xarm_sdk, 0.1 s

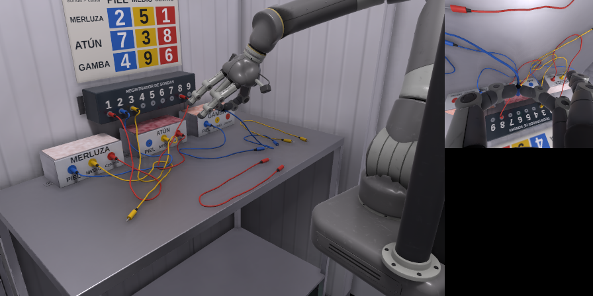R 560 110 182, 40 32 -86, -17 95 27, 4, tips 0 -16 158, 30 101 173, 0 12 160, -30 101 174. Base. Camera -266 682 475, 76 -52 -39, -58 -82 -2
arm.set_servo_cartesian([560.2, 110.1, 182.3, 162.4, 25.9, -177.6])
arm.set_gripper_position(22)
arm.move_thumb(0.0, -15.6, 158.5)
arm.move_index(30.3, 100.8, 173.2)
arm.move_middle(0.0, 11.6, 160.2)
arm.move_ring(-30.3, 100.6, 173.8)
base.move(0.0, 0.0, 0.0)

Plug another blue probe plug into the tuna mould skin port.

arm.set_servo_cartesian([568.4, 108.1, 222.7, 152.6, 23.5, -181.2])
arm.set_gripper_position(0)
arm.move_thumb(0.0, -1.6, 149.5)
arm.move_index(30.3, 99.8, 174.2)
arm.move_middle(0.0, -9.4, 147.2)
arm.move_ring(-30.3, 99.6, 173.8)
